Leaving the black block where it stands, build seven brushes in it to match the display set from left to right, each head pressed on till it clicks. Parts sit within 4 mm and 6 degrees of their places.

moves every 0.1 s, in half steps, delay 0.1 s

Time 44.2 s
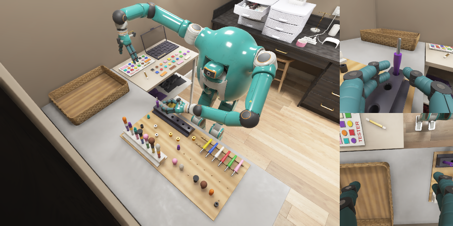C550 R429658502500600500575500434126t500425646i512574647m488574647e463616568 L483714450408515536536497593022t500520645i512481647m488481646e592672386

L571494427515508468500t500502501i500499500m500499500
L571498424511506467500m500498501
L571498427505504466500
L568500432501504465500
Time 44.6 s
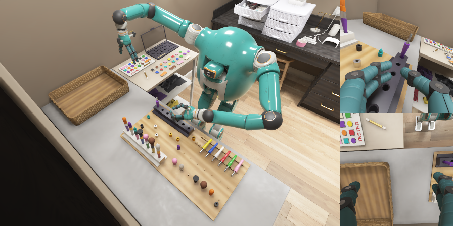C550 R429658502500600500575500434126t500425646i512574647m488574647e463616568 L500711433416532544538476589016t500517645i512484646m488484646e613664379

L559496437498504464500
L553498442497502463500
L550500445495500461500
L547500448497496463500
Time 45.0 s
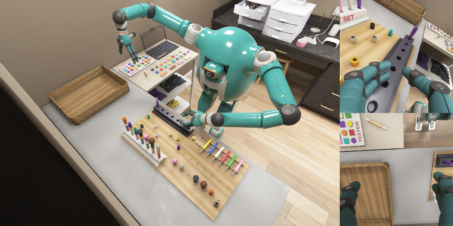C550 R429658502500600500575500434126t500425646i512574647m488574647e463616568 L514711419429554546532467589019t500519645i512482646m488482647e622649376

L546498452497494463500
L543498455495492464500e497440503
L540498457495490464500e495444504
L538500459497488466500e494454505
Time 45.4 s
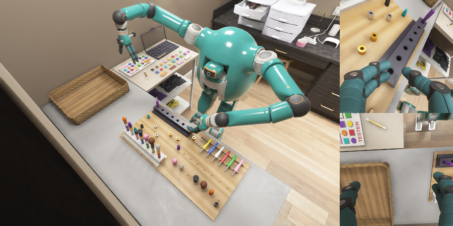C550 R429658502500600500575500434126t500425646i512574647m488574647e463616567 L525711408445573541518462591019t500519645i512482646m488482647e624636376

L538500459495488467500
L538500461495486467500
L536500463495484467500
L535498464492482467500
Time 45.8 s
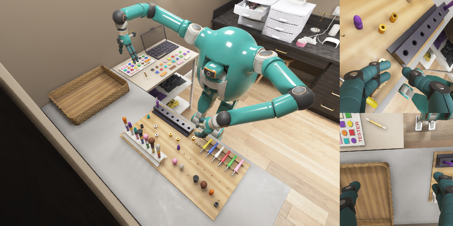C550 R429658502500600500575500434126t500425646i512574647m488574647e463616568 L533712399459585535502463593019t500519645i512482646m488482647e623627377

L532500464492480470500
L533500465493478471500
L533500465493478471500
L532500467490476474500e483474507
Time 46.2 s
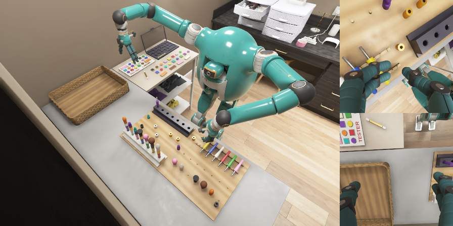C550 R429658502500600500575500434126t500425646i512574647m488574647e463616567 L542712390478594525477470593019t500519645i512482646m488482647e621621378

L530502468490476474500e483474507
L530502468490474477500
L532504467490474477500
L530504468490474477500
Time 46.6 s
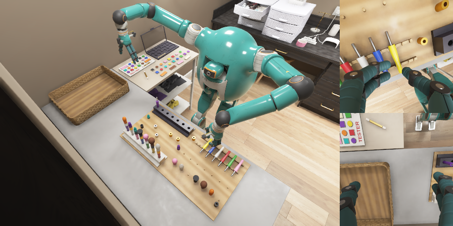C550 R429658502500600500575500434126t500425646i512574647m488574647e463616567 L549712383493599515455483587019t500519645i512482646m488482647e617617379

L530506471489474478500
L529508469486474478500
L529512469487474479500
L523522477490476482500
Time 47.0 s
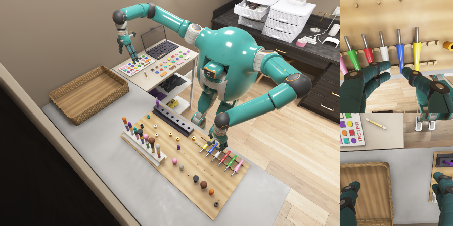C550 R429658502500600500575500434126t500425646i512574647m488574647e463616567 L557714375508599507436500577019t500519645i512482646m488482647e614615380

L515530484490480485500
L506520492495488491500
L502506499
hold
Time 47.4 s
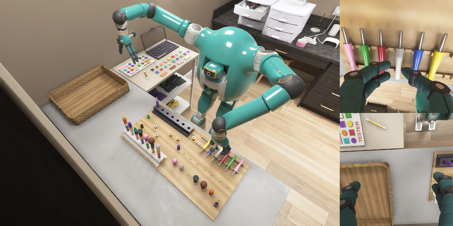C550 R429658502500600500575500434126t500425646i512574647m488574647e463616567 L560718371518598503426512566019t500519645i512482646m488482647e609617380

hold
L500522503
L498544504
L500546503498502501500
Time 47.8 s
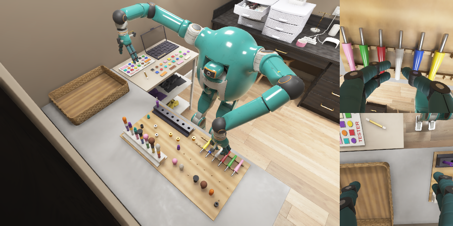C550 R429658502500600500575500434126t500425646i512574647m488574647e463616568 L560720372517598503426511566019t500519645i512482646m488482647e609618380

L500532500t500496500i500503500m500504500
L500518500500500500500t500495500i500504500m500505500
L500508500t500495500i500504500m500505500
Lt500499500i500499500m500505500
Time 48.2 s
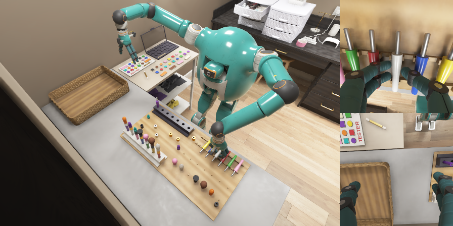C550 R429658502500600500575500434126t500425646i512574647m488574647e463616567 L560728372517598502426511566015t500516646i512484646m488485647e606622379

Lt500497499i500503499m500503499
Lt500489495i500509497m500509496
Lt500481491i500515494m500514493
L498496501t500479490i500516494m500516493
L495474504504502505500
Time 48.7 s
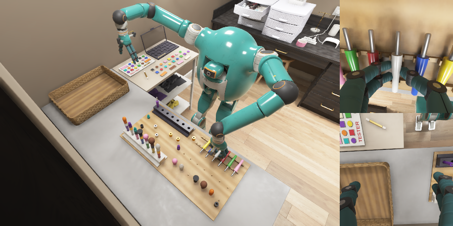C550 R429658502500600500575500434126t500425646i512574647m488574647e463616567 L560728372517598502426511566010t500514645i512485646m488487646e606622379

L492452507508502509500
L486454512514506519500i500516493
L480470520520508525500
L476480524522510528500
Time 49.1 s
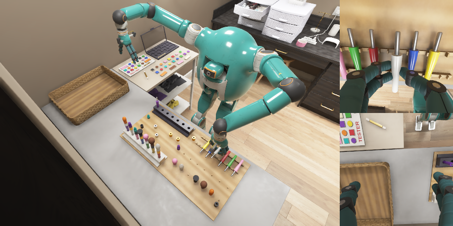C550 R429658502500600500575500434126t500425646i512574647m488574647e463616568 L558720374510599508427502569010t500513645i512485646m488487646e613619379

L474484525522510528500
L473486527521510530500
L473488527519512531500
L471490528518512532500
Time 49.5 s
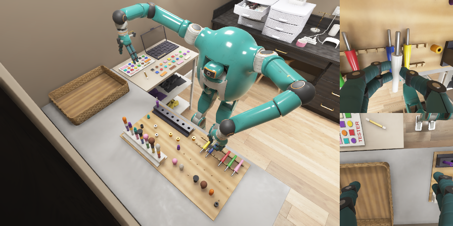C550 R429658502500600500575500434126t500425646i512574647m488574647e463616567 L552716380490597524436475572010t500513645i512485646m488487646e622622378

L470492529516512534500
L470494529513510533500
L470494532513510533500e521524497
L468494533512510535500
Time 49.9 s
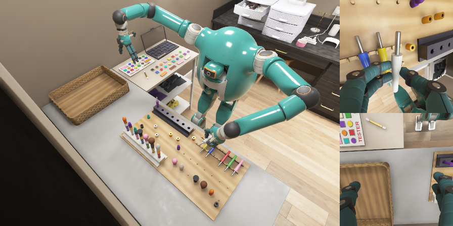C550 R429658502500600500575500434126t500425646i512574647m488574647e463616568 L545714386469588537452452573010t500513645i512485646m488487646e628628377

L467494535509510537500
L464492535506508537500
L462494539505506536500
L458496543503506537500
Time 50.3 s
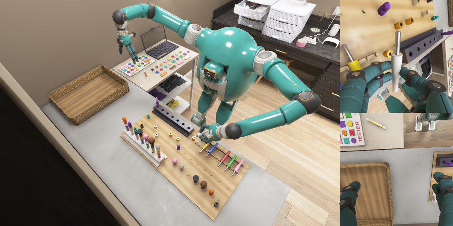C550 R429658502500600500575500434126t500425646i512574647m488574647e463616568 L537712394450574546472437572010t500513645i512485646m488487646e632635376

L456494544502504538500
L453492547499502538500
L450492552496500538500
L444492557493498538500
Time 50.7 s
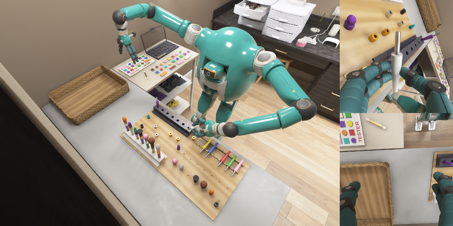C550 R429658502500600500575500434126t500425646i512574647m488574647e463616567 L527710404433557548494431572010t500513645i512485646m488487646e634645376

L439492561489498536500
L435490565485496534500
L432488568484496533500
L433488567481498533500
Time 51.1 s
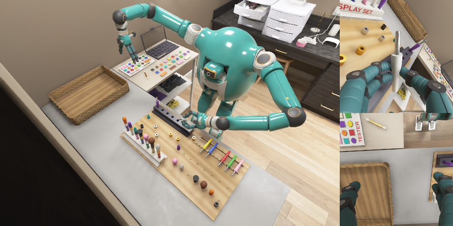C550 R429658502500600500575500434126t500425646i512574647m488574647e463616567 L513708417419540543511438578010t500513645i512485646m488487646e628657377

L436488564477500531500e432526507
L442490559473500527500e427514508
L446492553473500524500e424504511
L450496549472500522500e423502512
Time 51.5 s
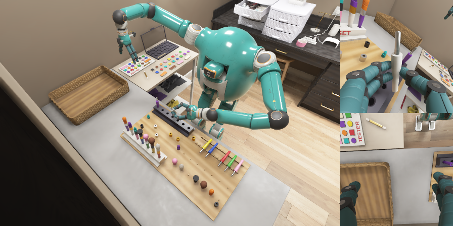C550 R429658502500600500575500434126t500425646i512574647m488574647e463616568 L499705431411527537523456587009t500513645i512485646m488487646e613662378

L452494545470498524500e425502515
L455500545469496522500e428506521
L456502544469494522500e430510527
L465516536472492517500
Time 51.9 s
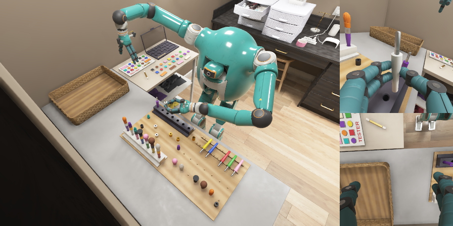C550 R429658502500600500575500434126t500425646i512574647m488574647e463616567 L488704442407518531528482594009t500513645i512485646m488487646e597663382

L476526527477492513500
L488518513485496508500
hold
hold
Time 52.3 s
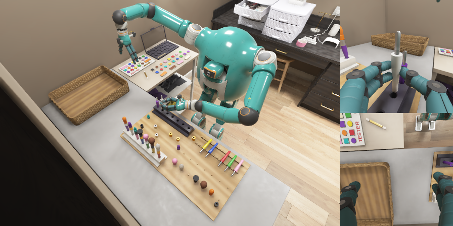C550 R429658502500600500575500434126t500425646i512574647m488574647e463616567 L482707448404513524524501597009t500513645i512485646m488487646e587667387

hold
L499508498
L497514497
L497516497
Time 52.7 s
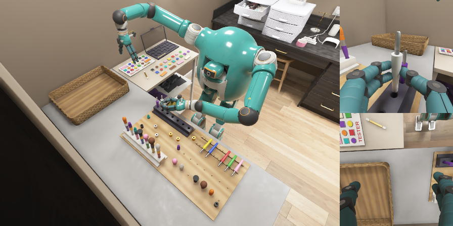C550 R429658502500600500575500434126t500425646i512574647m488574647e463616568 L482708448404513524524501597009t500513645i512485646m488487646e587668387

L499518498
L500526500
L501532502
L500530500
